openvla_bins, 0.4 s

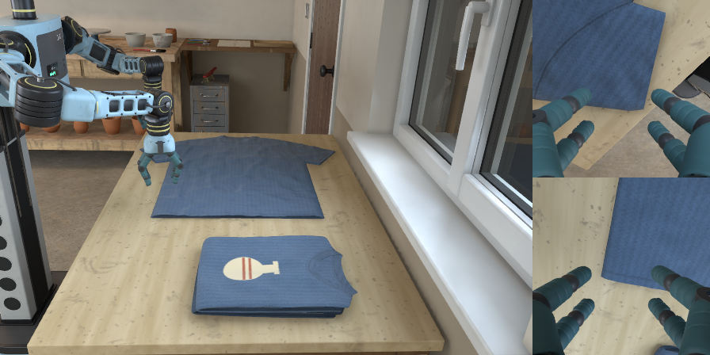R -298 0 1333, -4 91 41, 96 -8 27, 56, tips 19 -36 131, 19 36 131, -19 36 131, -19 -36 131. L -414 -196 1755, -4 91 42, -74 25 -62, 56, tips 19 36 131, 19 -36 131, -19 -36 131, -19 36 131. Base. Camera 1450, 3 -91 -41

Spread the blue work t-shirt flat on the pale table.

129 163 138 126 152 139 89 128 135 128 128 118 127 128 118 127 128 138 127 126 163 135 128 140 133 89 128 121 128 128 138 127 128 138 127 128 118 127 128 128 128
